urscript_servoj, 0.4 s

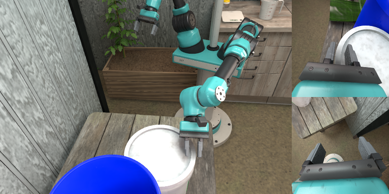R joints -2 -4 126 128 -23 32, 456 -255 389, 66 -3 -75, 5 -100 8, 94. L joints -2 68 28 123 -38 46, 977 236 266, 77 32 -56, 38 -92 0, 30. Camera 1383 356 898, -61 -43 -67, -51 86 -9
servoj([-0.0283, -0.0707, 2.2064, 2.2322, -0.3946, 0.5594]) # right
rq_move(0) # right
servoj([-0.0344, 1.1811, 0.4905, 2.1514, -0.6657, 0.8010]) # left
rq_move(175) # left

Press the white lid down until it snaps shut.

servoj([-0.0652, 1.1998, 0.4540, 2.3204, -0.6158, 0.5805]) # left
rq_move(230) # left
